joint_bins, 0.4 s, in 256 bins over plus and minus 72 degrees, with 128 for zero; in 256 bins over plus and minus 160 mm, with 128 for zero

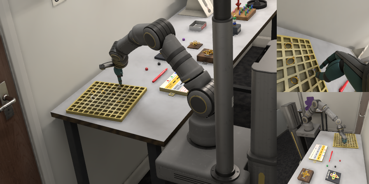R joints 10 37 -13 88 -29 28 59, 562 -228 899, -1 1 -100, 59 -81 -1, 6, tips 13 26 105, 13 52 105, 5 37 62. Torso joints 527. Base. Camera -466 1201 1844, 48 -72 -50, -86 -49 -11

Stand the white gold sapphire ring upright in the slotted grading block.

125 131 125 127 127 126 133 21 128 128 128 128 128 128 128 128 128 128 128 128 128
